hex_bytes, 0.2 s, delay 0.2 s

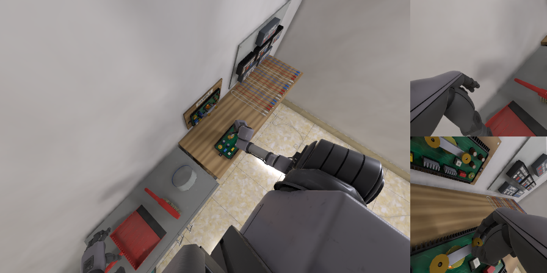R 220 906 405, -1 100 1, 5 -1 100, 14, tips 12 32 124, 22 60 125, 5 63 126, -12 43 56, -28 40 51. L -386 691 -213, -9 100 -1, 63 5 -78, 96, tips 15 12 123, 26 -105 124, 5 -106 125, -16 -106 122, -40 -102 103. Base. Camera 1805, 0 93 36, 100 0 0

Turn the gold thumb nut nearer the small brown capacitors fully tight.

80080380580080B8B2FF98008008008008008008007F37EC80080080080080C801800800800800800800000800800800800800800800800800800800800800800800800800800
